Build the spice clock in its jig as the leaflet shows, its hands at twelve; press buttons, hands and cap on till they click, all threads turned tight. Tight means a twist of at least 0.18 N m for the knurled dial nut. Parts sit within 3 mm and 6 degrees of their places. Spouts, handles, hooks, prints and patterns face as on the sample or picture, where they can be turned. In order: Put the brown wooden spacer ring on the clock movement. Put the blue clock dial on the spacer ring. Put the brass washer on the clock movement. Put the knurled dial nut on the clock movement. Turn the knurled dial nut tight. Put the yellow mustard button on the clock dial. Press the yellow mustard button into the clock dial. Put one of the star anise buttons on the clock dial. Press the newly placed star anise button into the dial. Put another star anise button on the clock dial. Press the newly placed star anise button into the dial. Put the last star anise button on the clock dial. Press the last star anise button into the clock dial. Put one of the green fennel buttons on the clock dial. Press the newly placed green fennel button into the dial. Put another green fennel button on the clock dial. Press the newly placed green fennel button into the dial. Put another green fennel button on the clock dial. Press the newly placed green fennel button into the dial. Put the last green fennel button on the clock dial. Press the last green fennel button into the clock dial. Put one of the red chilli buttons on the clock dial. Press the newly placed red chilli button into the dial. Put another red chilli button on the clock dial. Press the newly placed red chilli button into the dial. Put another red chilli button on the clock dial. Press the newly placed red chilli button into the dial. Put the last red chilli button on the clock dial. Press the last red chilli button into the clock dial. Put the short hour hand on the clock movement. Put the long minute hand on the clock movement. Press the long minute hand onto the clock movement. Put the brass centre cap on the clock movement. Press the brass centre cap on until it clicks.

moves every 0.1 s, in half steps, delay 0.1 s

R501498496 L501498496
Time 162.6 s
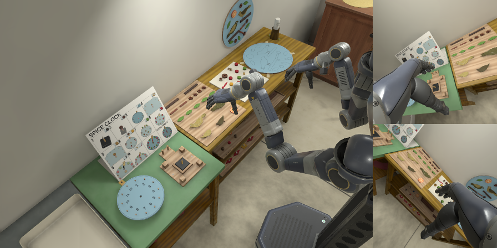C552 R615748507500600500413500549096t515488623i521606624m504606625r487607622l472604602e664756456 L522739464500600500587500451096t515512623i521394624m504394625r487393622l472396602e570737395

Lm500502500
Li498500500m500519499r500511501l500502501
Li496500500m500544485r500542494l502524507
Li495500500m501555462r502563467l506554496
Lm502540457r503550448l507561468
Li498500500m502517470l505538455
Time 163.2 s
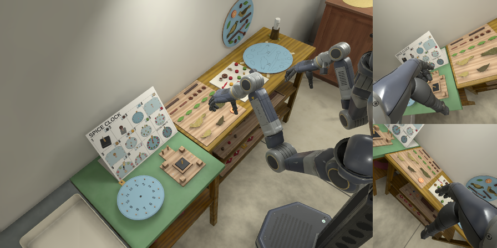C552 R615748507500600500413500549096t515488623i521606624m504606625r487607622l472604602e664756456 L522739464500600500587500451080t515512623i517394624m504440609r488438613l474424609e570736395

Lm501504488l501511465
Lm500501494l500500486
Lm500500495r500500498l501500496
Rm500498500 Lr500499496l501499497
Ri498500500m500481499r500489501l500498501 Ll500499497
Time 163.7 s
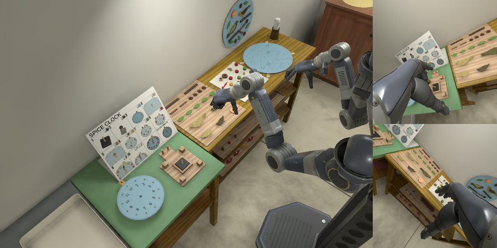C552 R615748507500600500413500549096t515488623i521606624m504606625r487607622l472604602e664756456 L522739464500600500587500451072t515512623i515395624m506457576r490460570l479462563e570736395

Ri496500500m500456485r500458494l502476507 Lr500500498l500499498
Ri495500500m502445462r502437467l506446496 Lr500500499
Rm502460457r503450448l507439468
Ri498500500m502483470l505462455
Rm501496487l501489465
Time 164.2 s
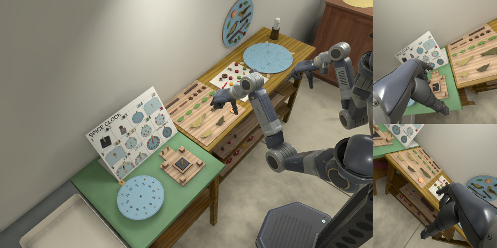C552 R615748507500600500413500549073t515488623i516605624m505547591r489543590l477549597e664756456 L522739464500600500587500451072t515512623i515394624m506456574r490460567l479461560e570736395

Rm500499494l500500486
Rm500500495r500501495l501500495
Rl501501497 B503498502
Rr500500498l501500499 B512493507
R500500500r500500499l500501499 B523487513
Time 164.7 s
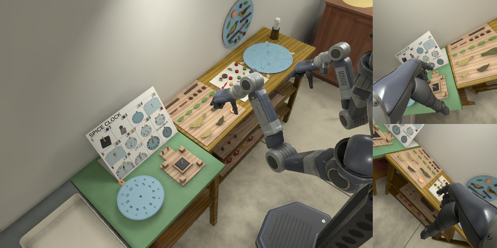C552 R615748507500600500413500549072t515488623i515605624m506544575r490540567l479538561e664756456 L521739464500600500587500451072t515512623i515394624m506456574r490460566l479461560e570736396

L495504506 B533481519
B542476524
B549472528
B552470529
B552470530
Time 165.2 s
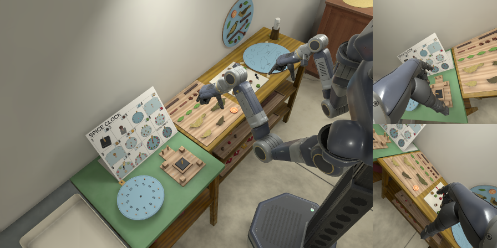C552 R594748524500600500409500542072t515488623i515605624m506544574r490540566l479539560e647756477 L504739473500600500591500458072t515512623i515394624m506456574r490460566l479461560e558736409

B549472529
B545475526
B538479522
B529484517
B518489510
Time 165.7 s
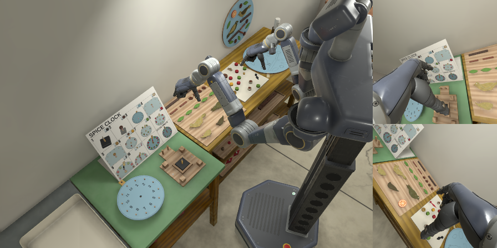C552 R563749543500600499405500532072t515488623i515606624m506544574r490540566l479539560e621756502 L479739484500600500595500468072t515512623i515394624m506456574r490460566l479461560e540737425

B507495504
hold
hold
hold
hold
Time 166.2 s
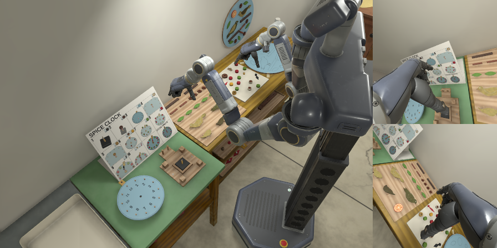C552 R559748546500600500405500530072t515488623i515606624m506544574r490540566l479539560e616756506 L476739485500600500595500470072t515512623i515394624m506456574r490460566l479461560e537737428

hold
hold
hold
hold
hold
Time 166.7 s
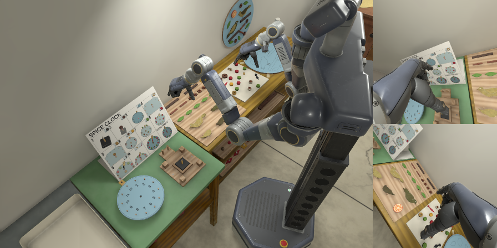C552 R558749547500600500405500530072t515488623i515606624m506544574r490540566l479539560e616756506 L475739486500600500595500470072t515512623i515394624m506456574r490460566l479461560e536736428

R495520517500506500500t500504501i500496501e485506484 L497512470500504500500t500496501i500504501
R487544540500516500500t500512501i500489501e476510470 L491530442500508500500t500488501i500511501
R484558550500524500500i500488501e474510463 L489540424500514500500i500512501
R484560553501532501500t500511499i500487495 L488542416500518500500t500489499i500513495
R485562554503536500500t500510493i500487487 L489542411500522500500t500490494i500513487
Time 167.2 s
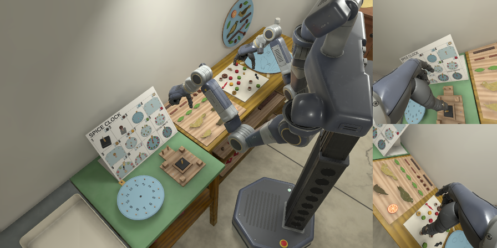C552 R556757554500600499409500540056t515498624i515595625m506544574r490540566l479539560e612758501 L473745475500600500593500464056t515502624i515405625m506456574r490460566l479461560e539742421

R485562557503538500500t500513486i500487483 L491542413500524500500t500487486i500513483
R484562559501538501500t501511484i500496492 L491544413500524500500t501489484i501510488
R482562557501538501500t500505491i500498495 L490544414500524500500t501490488i501510495
R482562557503538500500t499502498i500499500 L487544414500522500500t501488494i501510499
R482562557503538500500t500506500i501493498m500500498r500500498l500500498 L488544413500522500500i501511500
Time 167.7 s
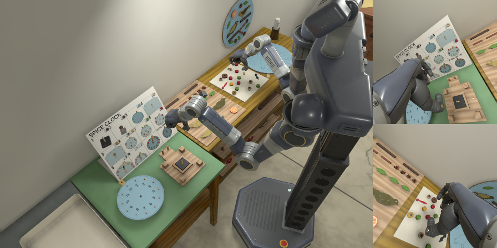C552 R551774570500600499428501569032t516515609i516580610m506544574r490540566l479539560e610758497 L470757452500600500583500444028t516484608i516425608m506456574r490460566l479461560e545751406

R482562557501538501500t500503499i500498499m501500500r500500499l500500499 L488544413500524500500t501490500i501505500
R485562557501540501500t501506498i501495498m500500498r500500498l500501498 L490544414500524500500t501493500i501504500
R484562559503540500500t500498498i500503499m500500501r500500501l500500501 L490544414500524500500t500498500i500503499
R484562559503538500500t500497499 L490544414500524500500t500496497i502512495m500500498r500500498l500500498
R484560559501538501500 L490544414500524500500t500499500i500501500m500499500r500500499l500499500
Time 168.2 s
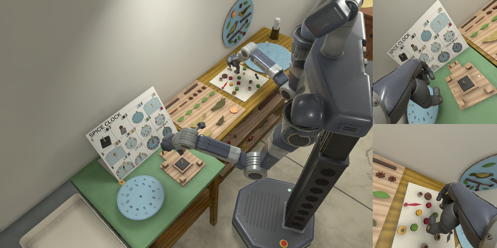C552 R546792586501600499457501590024t516520607i516574607m506544573r490540565l479539558e609757506 L466769428500600500569500427010t518471606i518436608m506456574r490460566l479461560e549754397

R481560559501538501500e480480563 L490544414500524500500t501495498i501504498m500500499l500500499
R481562559501536501500e471476566 L488544413500524500500t500501501i499494502m500500501r500500501l500500501
R484560559501534501500e461472562 L488544413500524500500
R486550550501526501500e460472553 L490544414500524500500i499496502
R489538539503518500500 L490544414499524501500
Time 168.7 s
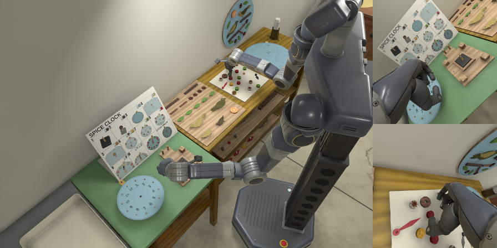C552 R542810602500600499490501599030t516516607i516578607m506544574r490540566l479539560e602751522 L462782405500600501550500414007t518469606i518437607m506456574r490460566l479461559e544753391

R495520520 L490544414499522501500
R500504506501502501500 L490542417500518500500
L491534427500514500500
L495526444499510501500
L497514470
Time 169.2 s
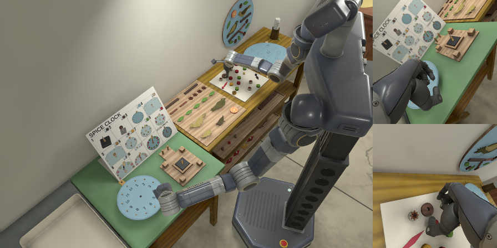C552 R540815608500600500498500600030t516516607i516578607m506544574r490540566l479539560e597748528 L459794382500600501533501406009t517470606i518436608m506456574r490460566l479461559e535748382

hold
hold
L503498500
hold
hold
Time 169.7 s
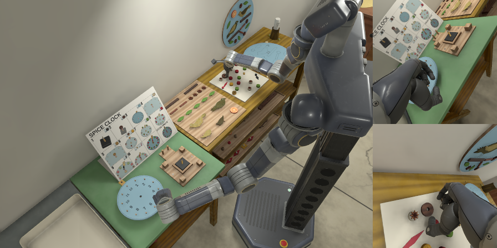C552 R540816608500600500498500600030t516516607i516578607m506544574r490540566l479539560e597748528 L459796379500600500531500405009t517470606i518436608m506456574r490460566l479461559e533746380

hold
R503498497 L503498497
hold
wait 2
R500516500
R497532500
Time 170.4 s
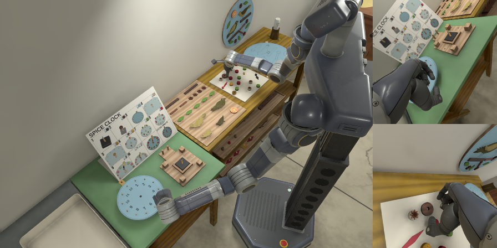C552 R540815607500600500498500600030t516516607i516578607m506544574r490540566l479539560e598748527 L459796378500600500531500405009t517470606i518436608m506456574r490460566l479461559e533746380

R497534500
R500526500
R503516500
R501508499
R501502499
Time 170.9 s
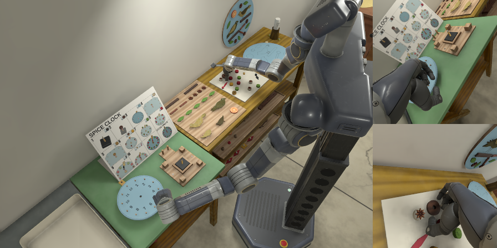C552 R539823608500600500498500600030t516516607i516578607m506544574r490540566l479539560e595747529 L459796378500600500531500405009t517470606i518436608m506456574r490460566l479461559e533746380

hold
Rt500503499i500496500
Rt501512499i501488500
Ri501488500
Rt501502500i500500499
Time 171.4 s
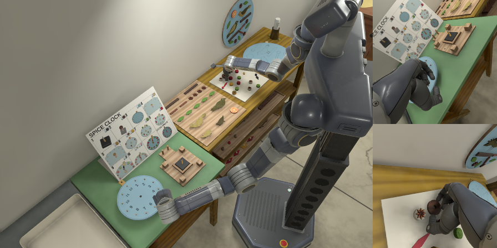C552 R539824608500600500498500600020t516522606i517571608m506544574r490540566l479539560e594747529 L459796378500600500531500405009t517470606i518436608m506456574r490460566l479461559e533746380

Rt500501499i500500498m500500498r500500498l500500499
Rt500503498i500497497m500500497r500500497l501500497
R500494497i501495499m500500497
R497472489500498500500t501506499i501494499m500500497r500500497l501501497
R492450476500494500500i501494499m500500497r500500497
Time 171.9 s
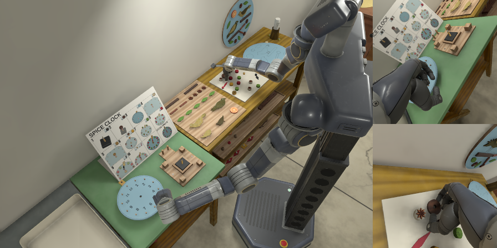C552 R539823607500600500497500600019t516523606i517571607m506544571r490540563l479539557e594747529 L459796378500600500532500405009t517470606i518436608m506456574r490460566l479461559e533746380

R481450444500490500500m500500497r500500497l500500498
R470464415500486500500i501494499m500500497r500500497l500500498
R461478401500480500500t501507498m500500497l500500498e519522455
R458488398500476500500t500507498m500500497r500501497l500501498
R461494398500474500500
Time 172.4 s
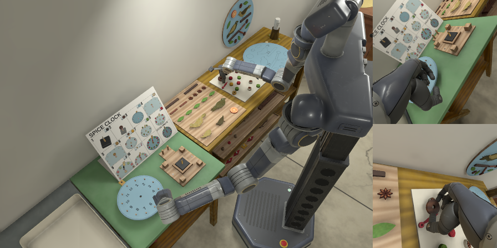C552 R531813588500600501484499599019t517523607i517570608m506544566r491540559l479540554e600753518 L459796378500600500532500405009t517470606i518436608m506456574r490460566l479461559e533746380

R459494397500472500500m500501497l500501498
R459492400499474499500r499501499
R459492400497474500500
R459494400499472501500
R461494398500474500500r500501499l500501499
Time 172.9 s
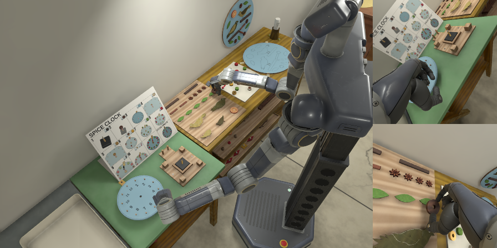C552 R519811560500600500459500591019t516523607i517570608m506545563r490542557l478541551e603757506 L459796378500600500531500405009t517470606i518436608m506456574r490460566l479461559e533746380

R461492398500474500500
R459492400500474500500e499500499
R459492400499472501500e495500509
R461492401499474501500
R461492401500474500500
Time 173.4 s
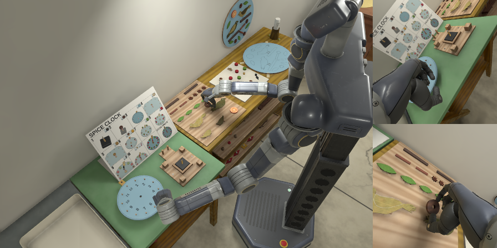C552 R507809532500600500437500578019t516523607i517570608m506545563r490542556l478542551e604758502 L459796378500600500532500405009t517470606i518436608m506456574r490460566l479461559e533746380

R459492400500472500500
R459494400497474500500
R459492400497474500500
R459492400500474500500
R461492401500472500500e440482521
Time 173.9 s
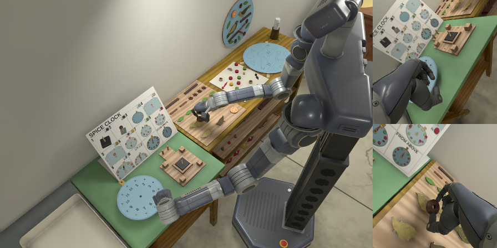C552 R495807504500600500420500560019t516523607i517570608m506545563r490542556l478542551e595756507 L459796378500600500531500405009t517470606i518436608m506456574r490460566l479461559e533747380

R461492401499472501500e436480517
R461492401499474501500
R461492398499474501500
R459490400499474501500
R459490400500474500500
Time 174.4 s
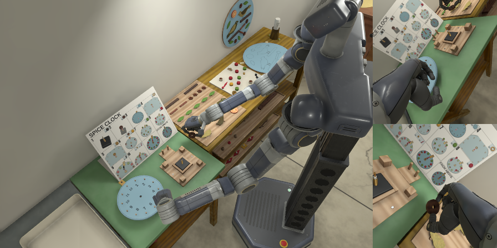C552 R484805476500600501407500537019t516523607i517570608m506545563r490542556l478542551e578751509 L459796378500600500531500405009t517470606i518436608m506456574r490460566l479461559e533747380

R461490401500474500500
R462492402499478501500e429462459
R464492407499484501500e434458450
R470496423499490501500e448466450
R479502446497492500500
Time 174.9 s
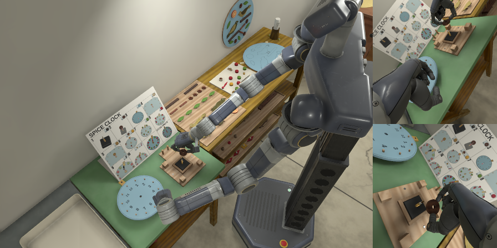C552 R472804449500600501402500518019t516523607i517570608m506545563r490542556l478542551e558741498 L459796378500600500532500405009t517470606i518436608m506456574r490460566l479461559e534746380

R492502473
R500498494
R503498503
L503498503
hold
